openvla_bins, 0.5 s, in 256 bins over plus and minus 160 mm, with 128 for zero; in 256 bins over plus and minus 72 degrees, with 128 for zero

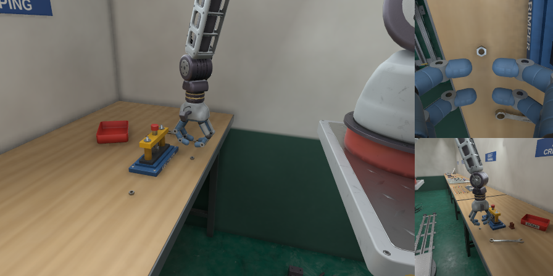R -46 21 876, -5 92 39, -93 -18 31, 19, tips 19 -19 130, 18 17 130, -18 17 130, -18 -16 130. Base. Camera 416, 4 -92 -40

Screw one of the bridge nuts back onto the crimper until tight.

129 141 135 128 129 128 34 128 128 130 128 132 131 128 132 131 128 124 131 128 128 128
